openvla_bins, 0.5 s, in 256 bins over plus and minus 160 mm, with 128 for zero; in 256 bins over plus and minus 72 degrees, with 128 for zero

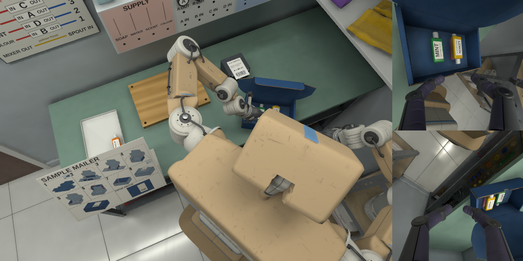R 516 29 1063, -3 3 100, -92 -39 -2, 20, tips 0 -19 146, 0 18 146. L 295 -53 1130, 64 17 75, 76 -4 -65, 52, tips 0 34 146, 0 -34 147. Base. Camera 1173, -4 -37 -93

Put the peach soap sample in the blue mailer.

128 128 128 128 128 128 41 128 128 128 128 128 128 21 151 109 96 169 129 105 128 128 128 128 128 128 128 128 128
